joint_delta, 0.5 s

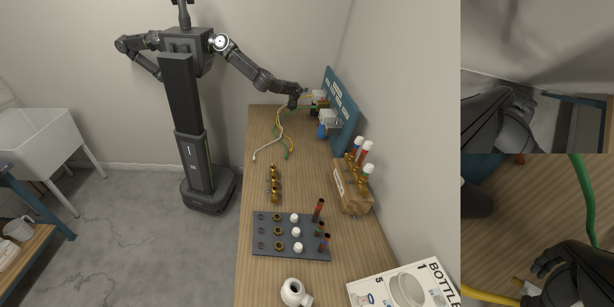R joints -38 56 25 74 91 -50 117, 316 -609 952, 84 28 -47, -42 -21 -88, 31, tips 12 17 104, 20 61 105, 5 61 105, -8 34 55, -18 33 50. L joints -51 89 -27 139 162 10 -1, 163 166 1020, -7 -96 -28, -46 -22 86, 81, tips 13 10 103, 18 -89 104, 3 -90 105, -11 -90 102, -24 -88 86. Torso joints 928. Base. Camera -1110 -741 1723, 68 31 -66, 37 -93 -5

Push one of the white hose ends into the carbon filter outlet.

R537401554475575523333501t500499499i501501500m500500500l501499500 L501500500500502500498500
